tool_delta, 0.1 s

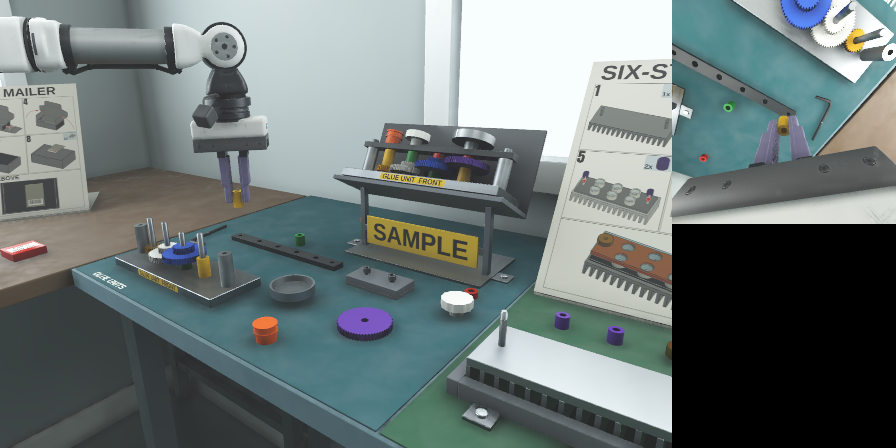R -167 185 762, 0 100 1, -100 0 -4, 15. Base. Camera 269, -1 30 95, 100 4 0

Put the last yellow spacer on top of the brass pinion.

R530545489500500490485 B500500500
